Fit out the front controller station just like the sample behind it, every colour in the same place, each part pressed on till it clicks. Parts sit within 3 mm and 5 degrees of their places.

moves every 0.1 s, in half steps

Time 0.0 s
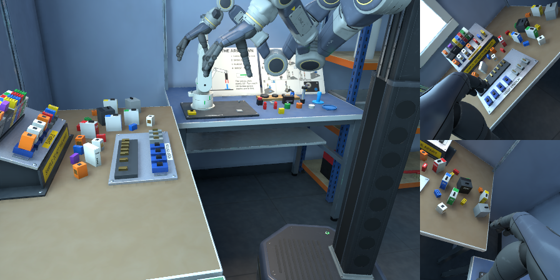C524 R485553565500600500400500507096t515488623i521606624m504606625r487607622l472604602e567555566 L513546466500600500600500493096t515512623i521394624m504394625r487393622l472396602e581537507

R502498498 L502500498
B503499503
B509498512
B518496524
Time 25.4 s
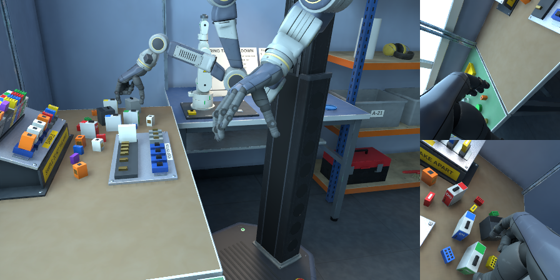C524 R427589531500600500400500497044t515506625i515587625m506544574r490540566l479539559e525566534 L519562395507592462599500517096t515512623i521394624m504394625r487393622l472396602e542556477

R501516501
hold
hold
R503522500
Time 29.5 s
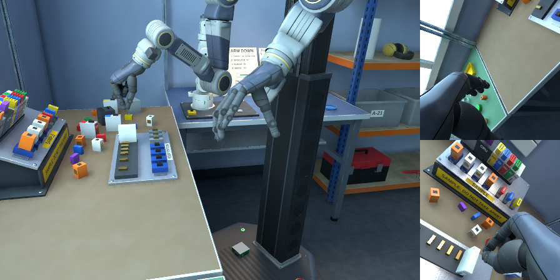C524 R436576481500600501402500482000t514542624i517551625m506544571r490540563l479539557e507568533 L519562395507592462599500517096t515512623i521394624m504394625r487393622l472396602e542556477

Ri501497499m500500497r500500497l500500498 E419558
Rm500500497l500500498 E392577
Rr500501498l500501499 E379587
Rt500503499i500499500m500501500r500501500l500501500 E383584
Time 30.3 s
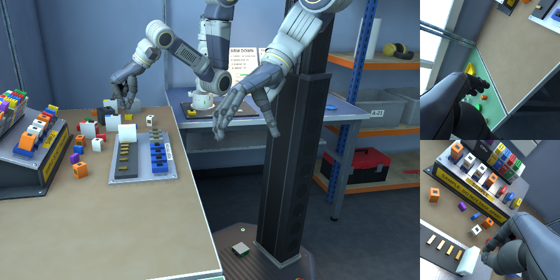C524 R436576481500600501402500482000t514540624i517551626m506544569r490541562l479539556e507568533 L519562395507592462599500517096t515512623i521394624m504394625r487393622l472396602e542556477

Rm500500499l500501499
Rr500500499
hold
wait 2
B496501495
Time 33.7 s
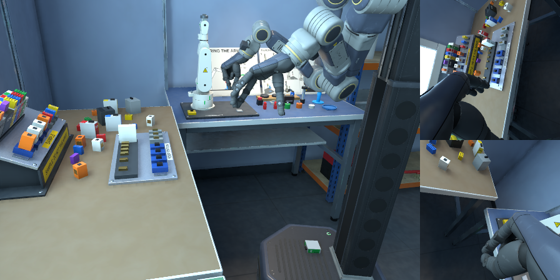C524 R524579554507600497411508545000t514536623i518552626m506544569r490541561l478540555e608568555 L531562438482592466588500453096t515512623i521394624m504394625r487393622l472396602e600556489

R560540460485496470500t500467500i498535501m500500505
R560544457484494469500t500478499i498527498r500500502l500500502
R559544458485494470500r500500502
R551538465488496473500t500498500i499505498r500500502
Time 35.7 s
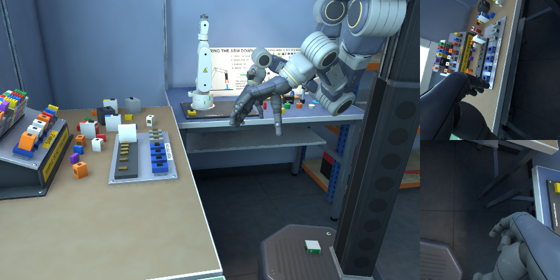C524 R543608541539590483417543536044t515506624i515587626m506544574r490541566l479539559e615582554 L531577438481592466588500453096t515512623i521394624m504394625r487393622l472396602e601569490

R502540499e500540500 L503542500e503538503
R502538499e498540501 L503540500e502540499
R501538502e498540501 L502538499e499542498
R502538499e499540498 L502538499e499540498
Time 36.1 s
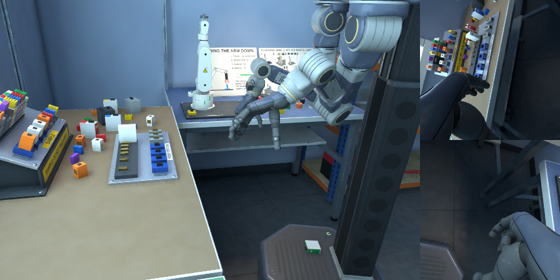C524 R543617541539590483417543537044t515506624i515587626m506544574r490541566l479539559e615591555 L531586438481592466588500453096t515512623i521394624m504394625r487393622l472396602e601578491

R503540500e500540500 L503540500e500540500
R503542500e500542500 L503542500e501540502
R502542499e500542500 L502542499e500542500
R501538502e497540500 L502538499e499542498
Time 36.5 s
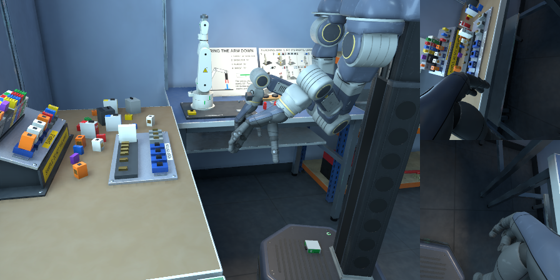C524 R543627541539591483417543537044t515506624i515587626m506544574r490541566l479539559e615600555 L531596438481592466588500453096t515512623i521394624m504394625r487393622l472396602e601587491

R502536499e497540500 L502536499e497542497
R502540499e499540498 L503540500e500540500
R502540499e500542500 L503540500e500542500
R502542499e500542500 L500542500e500542500
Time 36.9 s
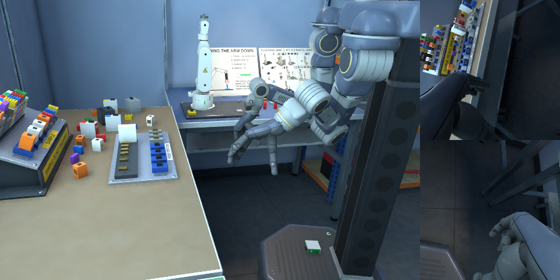C524 R543635541539590483417543537044t515506624i515587626m506544574r490541566l479539559e615609554 L531604438481592466588500453096t515512623i521394624m504394625r487393622l472396602e601597491

R500540500e498540501 L502540499e500542500
R501538502e498540501 L503538500e500540500
R502536499e499540498 L503538500e500542497
R502540499e500540500 L500542500e500540500
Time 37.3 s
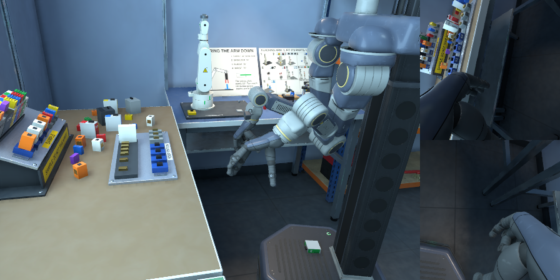C524 R543643541539590483417543536044t515506624i515587626m506544574r490541566l479539559e615618554 L531612438481592466588500453096t515512623i521394624m504394625r487393622l472396602e601606491

R501540502e500540500 L502540499e500540500
R502540499e500540500 L502538499e500540500
R503538500e500540500 L502538499e499540498
R502540499e500540500 L503540500e501540502
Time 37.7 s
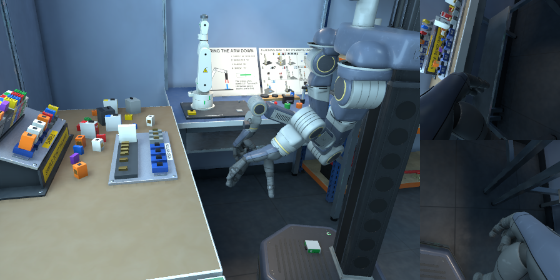C524 R543654541539590483417543537044t515506624i515587626m506544574r490541566l479539559e615627555 L531622438481592466588500453096t515512623i521394624m504394625r487393622l472396602e601615491

R502538499e497540500 L503538500e500540500
R500540500e500540500 L500540500e500540500
R500538500e500540500 L500538500e499540498
R503538500e500540500 L503538500e500540500
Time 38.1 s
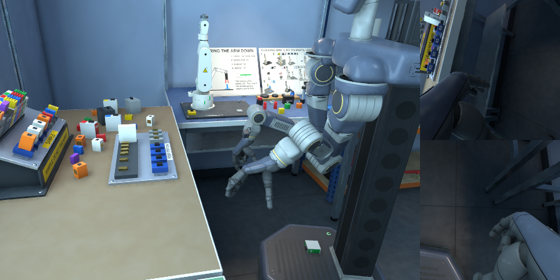C524 R543663541539590483417543537044t515506624i515587626m506544574r490541566l479539559e615636554 L531631438482592466588500453096t515512623i521394624m504394625r487393622l472396602e601623491

R502538499e500540500 L502540499e500540500
R502540499e500540500 L500540500e500540500
R500538500e498540501 L502538499e499540498
R500538500e497540500 L502536499e499542498
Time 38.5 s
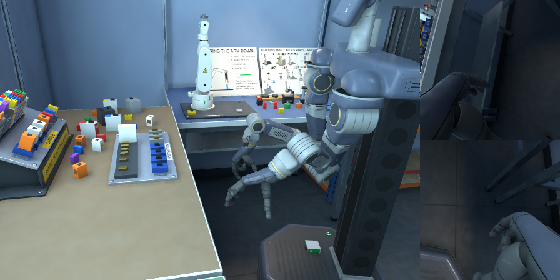C524 R543671541539590483417543537044t515506624i515587626m506544574r490541566l479539559e615645555 L531640438481592466588500453096t515512623i521394624m504394625r487393622l472396602e601632491

R502538499e499540498 L503538500e500540500
R501538502e500540500 L503540500e502540499
R503538500e500540500 L500540500e500540500
R502538499e500540500 L500538500e499540498
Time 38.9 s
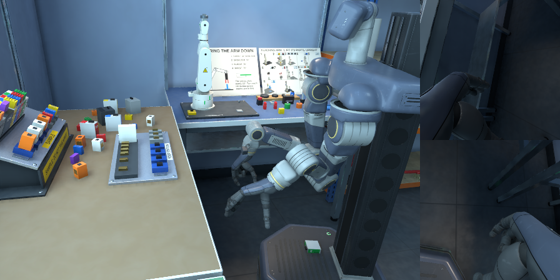C524 R543680541539590483417543537044t515506624i515587626m506544574r490541566l479539559e615654554 L531649438481592466588500453096t515512623i521394624m504394625r487393622l472396602e601641491

R500538500e498540501 L502538499e499540498
R500538500e498540501 L502538499e499540498
R502534499e497540500 L503534500e499542496
R503528500e494540500 L503528500e494546490
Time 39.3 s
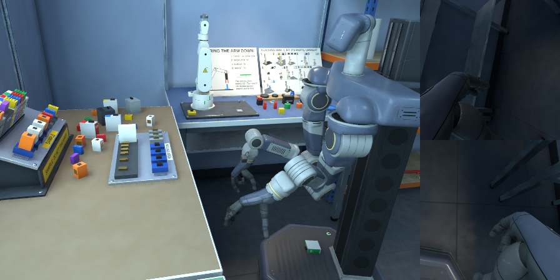C524 R543688541539590483417543537044t515506624i515587626m506544574r490541566l479539559e615663555 L531657438481592466588500453096t515512623i521394624m504394625r487393622l472396602e601651490

R501522502e494532500 L502522499e494538490
R500516500e497520500 L500516500e498524494
R500510500e498510501 L500510500e500510500
hold
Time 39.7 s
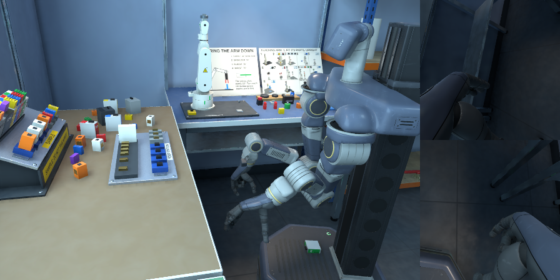C524 R543692541539591483417543537044t515506624i515587626m506544574r490541566l479539559e614668555 L531661438482592466588500453096t515512623i521394624m504394625r487393622l472396602e600657489

hold
hold
R504502499500498500500t500499501i500501500
R518510493497488505500
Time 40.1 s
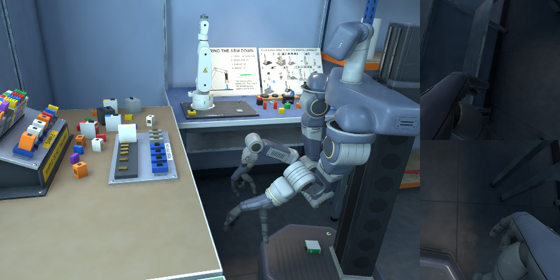C524 R544693541539590483417543536044t515506624i515587626m506544574r490541566l479539559e615668555 L531661438481592466588500453096t515512623i521394624m504394625r487393622l472396602e600657489

R531516487494478508500
R539520488492472509500i500501500e572488489
R541522486491468511500e578482487
R542522485488468510500
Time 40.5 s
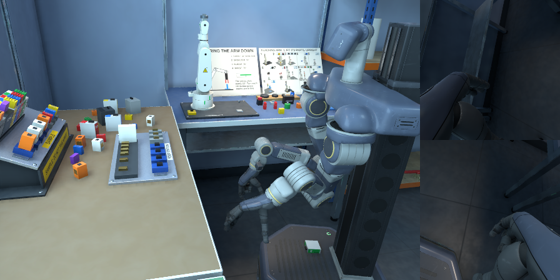C524 R552698538536592485408538512046t515505625i515588626m506544574r490541566l479539559e629665553 L531661438481592466588500453096t515512623i521394624m504394625r487393622l472396602e600657489

R542522485488468510500
R541522486489470509500
R541524486488470508500
R541524486487468506500
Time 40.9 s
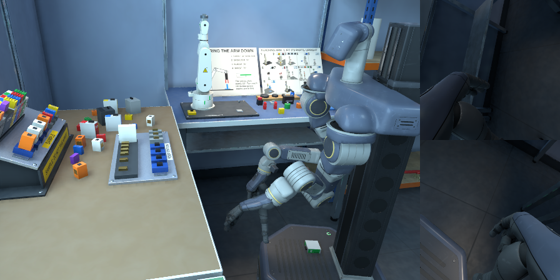C524 R560702535534593485406532490046t515505625i515588626m506544574r490541566l479539559e643659552 L531661438481592466588500453096t515512623i521394624m504394625r487393622l472396602e600656489

R542522488487468506500
R541522486487468506500
R541524486487470503500
R541522486487470503500
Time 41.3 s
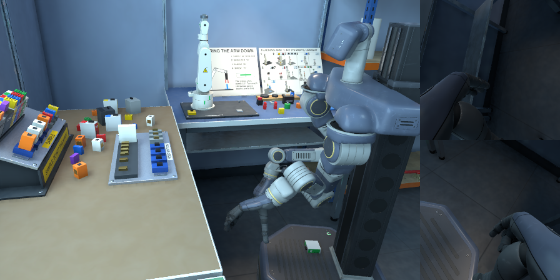C524 R570708532534593484412526461046t515505625i515588626m506544574r490541566l479539559e651655552 L531661438481592466588500453096t515512623i521394624m504394625r487393622l472396602e600656489

R541522486486468502500
R539524488486468502500
R541524486484470500500
R541522486486470499500
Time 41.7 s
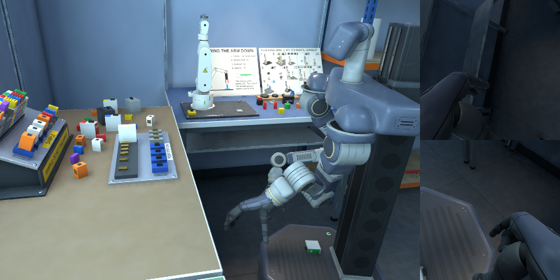C524 R579713529538591482423519439046t515505625i515588626m506544574r490541566l479539559e654652555 L531661438481592466588500453096t515512623i521394624m504394625r487393622l472396602e600656489

R539522488486468499500
R538524486486468496500
R540524485486468496500
R540522485486468496500
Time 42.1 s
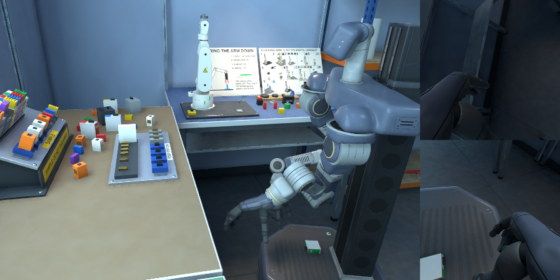C524 R588718526544588483442513420046t515505625i515588626m506544574r490541566l479539559e653653559 L531661438481592466588500453096t515512623i521394624m504394625r487393622l472396602e600656489

R538522486486468493500
R538524486488470492500
R540524485489470493500
R540522485488468492500
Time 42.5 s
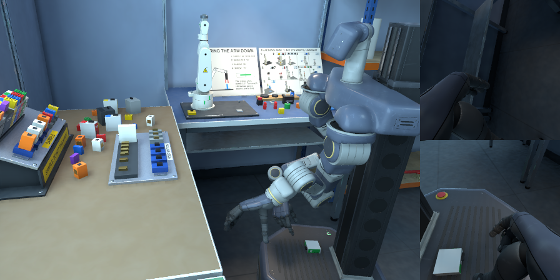C524 R596723523552584486460508409046t515505625i515588626m506544574r490541566l479539559e649655562 L531661438481592466588500453096t515512623i521394624m504394625r487393622l472396602e600656489

R540524485489468491500
R537524485489468491500
R537522485491470489500
R535520486492472491500
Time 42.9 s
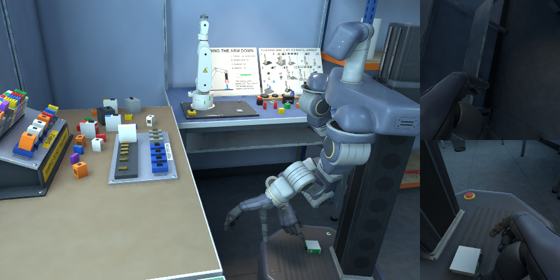C524 R606728520562579494487502401046t515505625i515588626m506544574r490541566l479539559e643658564 L531661438481592466588500453096t515512623i521394624m504394625r487393622l472396602e600656489

R531518487494476492500
R518510493496486495500
hold
R500500500
R500500500500500500500
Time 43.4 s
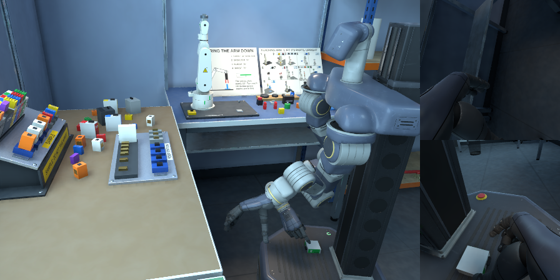C524 R609730519564577497496500400046t515505625i515588626m506544574r490541566l479539559e640660564 L531661438481592466588500453096t515512623i521394624m504394625r487393622l472396602e600656489

R502504499
R512520498500500494500
R524536498501500492500
R527546498501500492500
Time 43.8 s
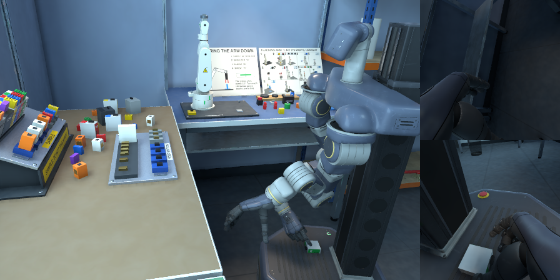C524 R611733519566575498496500400046t515505625i515588626m506544574r490541566l479539559e639661564 L531661438481592466588500453096t515512623i521394624m504394625r487393622l472396602e600656489

R524550498499500493500t500502500i500497500
R517546499i500496500
R510538499t500502500
R504522499t500503500i500496500
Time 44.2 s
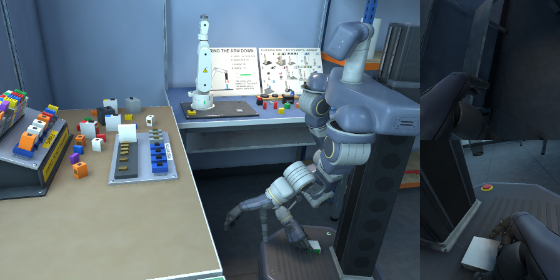C524 R616744518570572497496500400042t515507625i515585626m506544574r490541566l479539559e635662563 L531661438481592466588500453096t515512623i521394624m504394625r487393622l472396602e600656489

Ri500496500
R501500502500500500500i500496500
R501500502t500502500i500496500
Rt500503500i500495500
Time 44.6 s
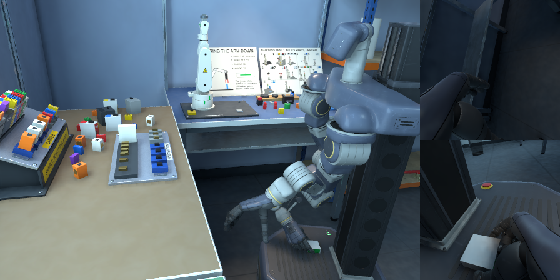C524 R616745518570572497496500400038t515509625i515580626m506544574r490541566l479539559e635663563 L531661438481592466588500453096t515512623i521394624m504394625r487393622l472396602e600656489

Ri500495500
Rt500503500i500500499
Ri500496499
Rt501511499i501487498m500500498r500500498l500500498
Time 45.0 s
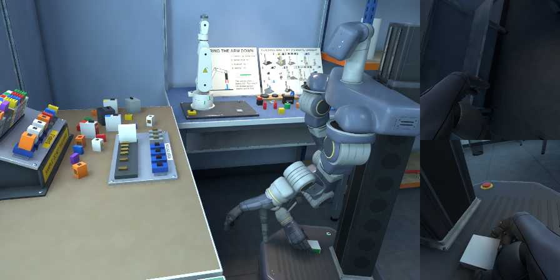C524 R616745518570572497496500400035t515511625i515578625m506544574r490541566l479539559e635663563 L531661438481592466588500453096t515512623i521394624m504394625r487393622l472396602e600656489

Rt501519497i502478496m500500497r500500497
Rt501523496i502477495m500500497l501500497
R500498500t502525496i503476495m500500497r500500497
R500484500m500500497r500500497l501501498
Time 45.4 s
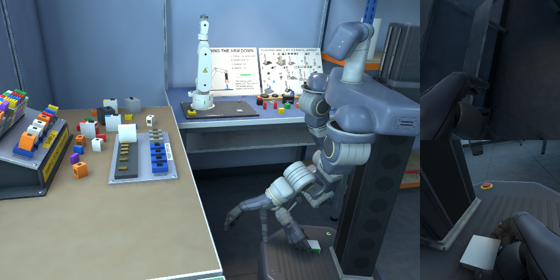C524 R616745518570572497496500400032t515512624i515575625m506544570r490541563l479539556e635663563 L531661438481592466588500453096t515512623i521394624m504394625r487393622l472396602e600656489

R497468500m500500497l500500498
R487460500m500500497r500500497l500500498
R477458501
R473462502m500500497r500500497l500501498
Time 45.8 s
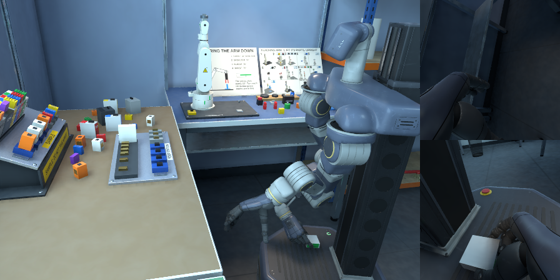C524 R613737518569572497496500400032t515512625i516575626m506544567r491540560l479540554e637661563 L531661438481592466588500453096t515512623i521394624m504394625r487393622l472396602e600656489

R476470502
R487482500
R497494500m500501498r499501498l500501498
hold
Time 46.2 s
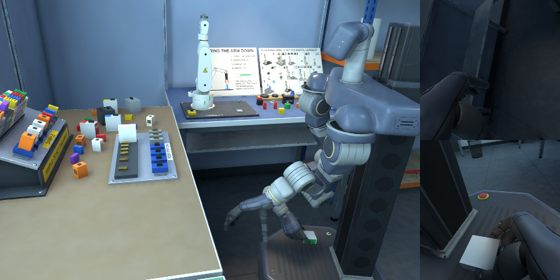C524 R610733519570572497496500400033t515512625i516575626m506544564r490541557l479541552e637662563 L531661438481592466588500453096t515512623i521394624m504394625r487393622l472396602e600656489

hold
Rr500502499
hold
hold
R500500500
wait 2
R478484508501500510500
R455466517501502517500
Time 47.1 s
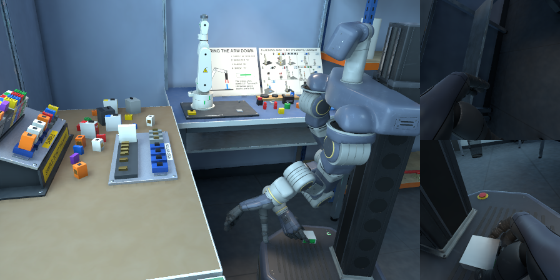C524 R610733519569572497496500400033t515512625i516575626m506545563r490543556l478542551e637662563 L531661438481592466588500453096t515512623i521394624m504394625r487393622l472396602e600656489

R441454523501502523500
R434450524502502527500
R433448526502502527500
R433448526502502527500
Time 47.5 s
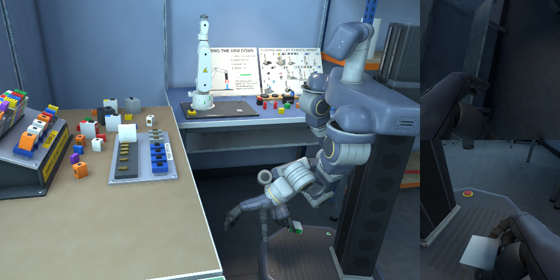C524 R593721525552585497494500400033t515512625i516575626m506545563r490543556l478542551e638661562 L531661438481592466588500453096t515512623i521394624m504394625r487393622l472396602e600656489

R433448526503500529500t503525496i501477494
R433446526503500529500
R433446526500502528500
R433446526500502528500
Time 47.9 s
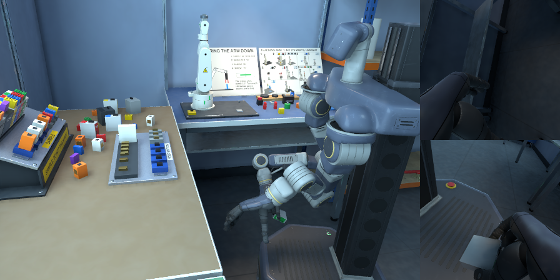C524 R577710531531595498493500400033t516512625i514575625m506545563r490543556l478542551e635663560 L531661438481592466588500453096t515512623i521394624m504394625r487393622l472396602e600656489

R435446526503502529500
R435446526505502530500
R435446526503502531500
R438446526503502531500
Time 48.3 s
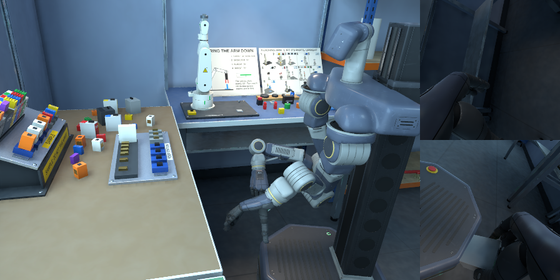C524 R561698537509600499491500400033t516512625i514575625m506545563r490543556l478542551e628665557 L531661438481592466588500453096t515512623i521394624m504394625r487393622l472396602e600656489

R438444526503502529500
R437444527503502529500t500525496
R435446526503504531500
R440448525505504530500
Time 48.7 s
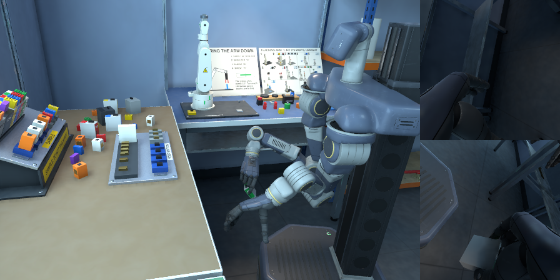C524 R546686543485599501489500401033t516512625i514575625m506545563r490543556l478542551e619667554 L531661438482592466588500453096t515512623i521394624m504394625r487393622l472396602e600656489

R449454520504502526500
R460464515503500519500
R479480510502500512500
R494494502
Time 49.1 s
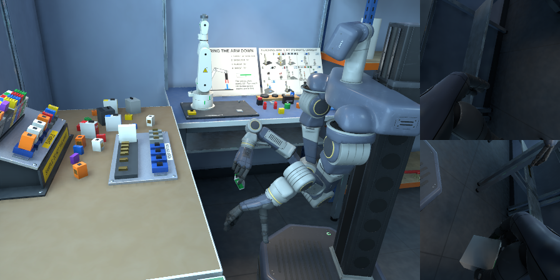C524 R537678546471596503488500401033t515512625i514575625m506545563r490543556l478542551e611668552 L531661438481592466588500453096t515512623i521394624m504394625r487393622l472396602e600656489

hold
hold
Rt500525495i504477494
R500496500 L502496499
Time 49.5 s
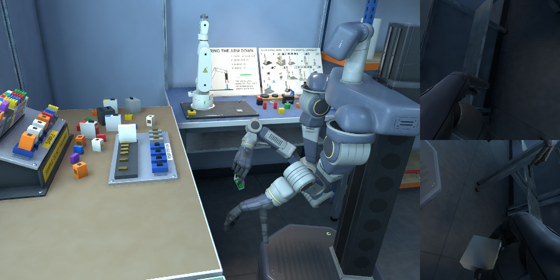C524 R537678546471596504488500401033t515512624i514575625m506545563r490543556l478542551e612668552 L531661438481592466588500453096t515512623i521394624m504394625r487393622l472396602e600656489

R500490500e500492500 L502490499e500490500
R503482500e503482500 L502484499e503480503
R503476500e503476500 L500478500e503474503
R502472499e500472500 L501472502e501472502
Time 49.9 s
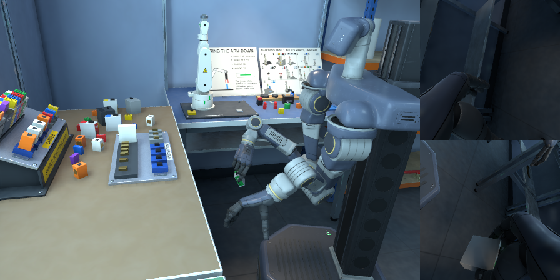C524 R537675546471596504488500401033t514512624i515575625m506545563r490543556l478542551e611664552 L531658438481592466588500453096t515512623i521394624m504394625r487393622l472396602e600653489

R500466500e500466500 L502466499e501466502
R500460500e500460500 L502460499e499462498
R502454499e496458498 L502454499e496462495
R502448499e493460498 L500448500e494466490
